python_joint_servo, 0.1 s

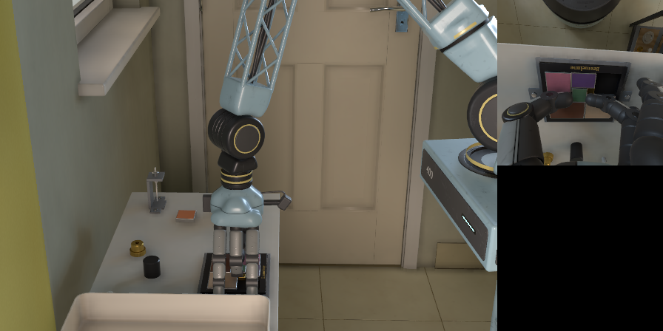R joints 30 39 22 130 -39 17 -58, 536 -77 19, 1 5 -100, 12 99 5, 20, tips 0 -24 158, 30 106 170, 0 19 160, -30 106 171. Torso joints 479. Camera 617 1187 796, -8 -91 -40, -100 9 -1
arm.servo_j([0.528, 0.681, 0.385, 2.266, -0.678, 0.300, -1.016])
arm.gripper.move(0.020)
arm.move_thumb(0.000, -0.024, 0.158)
arm.move_index(0.030, 0.106, 0.170)
arm.move_middle(0.000, 0.019, 0.160)
arm.move_ring(-0.030, 0.106, 0.171)
torso.move(0.479)

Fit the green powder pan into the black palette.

arm.servo_j([0.545, 0.669, 0.404, 2.268, -0.669, 0.313, -1.026])
arm.gripper.move(0.023)
arm.move_thumb(0.000, -0.026, 0.158)
arm.move_index(0.030, 0.107, 0.169)
arm.move_middle(0.000, 0.021, 0.160)
arm.move_ring(-0.030, 0.107, 0.170)
